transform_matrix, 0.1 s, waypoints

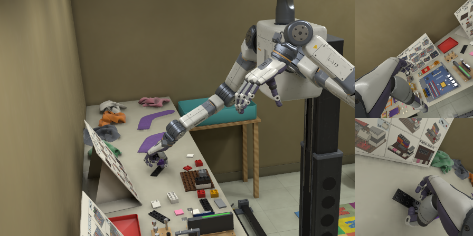R 549 -303 19, 0 0 -100, 87 -50 0, 25, tips 16 19 106, 16 75 108, 7 43 74, -10 40 66, -22 39 60. L 311 450 537, 0 0 -100, -100 0 0, 96, tips 15 12 123, 21 -106 124, 4 -106 125, -13 -107 122, -28 -104 102. Base. Camera 715 1605 948, -14 -93 -34, -98 17 -7
right matrix: 0.497 0.868 -0.002 0.549 0.868 -0.497 -0.001 -0.303 -0.002 -0.001 -1.000 0.019; gripper: 0.025; thumb: 0.016 0.019 0.106; index: 0.016 0.075 0.108; middle: 0.007 0.043 0.074; ring: -0.010 0.040 0.066; little: -0.022 0.039 0.060
left matrix: -0.001 -1.000 0.001 0.311 -1.000 0.001 0.001 0.450 -0.001 -0.001 -1.000 0.537; gripper: 0.096; thumb: 0.015 0.012 0.123; index: 0.021 -0.106 0.124; middle: 0.004 -0.106 0.125; ring: -0.013 -0.107 0.122; little: -0.028 -0.104 0.102
base: 0.000 0.000 0.000

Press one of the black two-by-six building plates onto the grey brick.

right matrix: 0.496 0.868 -0.001 0.549 0.868 -0.496 -0.001 -0.303 -0.001 0.000 -1.000 0.003; thumb: 0.016 0.019 0.107; little: -0.021 0.039 0.060
left matrix: -0.001 -1.000 0.001 0.311 -1.000 0.001 0.001 0.451 -0.001 -0.001 -1.000 0.536
